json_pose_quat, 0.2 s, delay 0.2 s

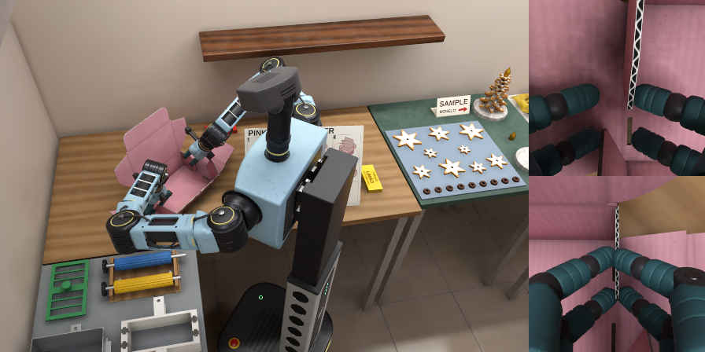R 485 -186 73, 55 -7 -83, -12 -99 0, 0, tips 19 -7 130, 19 3 127, -19 8 132, -19 -7 130. L 494 55 32, 21 -3 -98, -15 -99 0, 19, tips 19 17 109, 19 -18 109, -19 -19 109, -19 18 109. Base. Camera -310 832 1351, 29 -61 -73, -89 -46 3
{"right": {"position": [0.485, -0.186, 0.073], "rotation": [0.018, 0.955, -0.060, 0.289], "gripper": 0.000, "thumb": [0.019, -0.007, 0.130], "index": [0.019, 0.003, 0.127], "middle": [-0.019, 0.008, 0.132], "ring": [-0.019, -0.007, 0.130]}, "left": {"position": [0.494, 0.055, 0.032], "rotation": [0.008, 0.992, -0.072, 0.107], "gripper": 0.019, "thumb": [0.019, 0.017, 0.109], "index": [0.019, -0.018, 0.109], "middle": [-0.019, -0.019, 0.109], "ring": [-0.019, 0.018, 0.109]}, "base": [0.000, 0.000, 0.000]}

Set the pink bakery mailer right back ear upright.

{"right": {"position": [0.486, -0.186, 0.070], "rotation": [0.019, 0.957, -0.058, 0.284], "thumb": [0.019, 0.000, 0.128], "index": [0.019, -0.006, 0.123], "middle": [-0.019, 0.001, 0.129], "ring": [-0.019, 0.004, 0.124]}, "left": {"position": [0.495, 0.047, 0.031], "gripper": 0.005, "thumb": [0.019, 0.009, 0.109], "index": [0.019, -0.011, 0.109], "middle": [-0.019, -0.012, 0.109], "ring": [-0.019, 0.011, 0.109]}}
